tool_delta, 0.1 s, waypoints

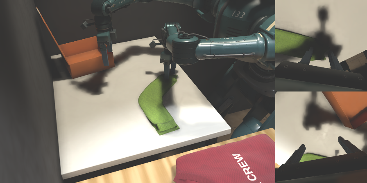R -163 575 1045, 0 100 0, 5 0 100, 110. L 103 701 1075, -4 100 -6, 55 7 83, 50. Base. Camera 715, -4 59 80, 100 6 0

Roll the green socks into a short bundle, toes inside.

R501500502500499500500 L500487508502499500468 B499500500
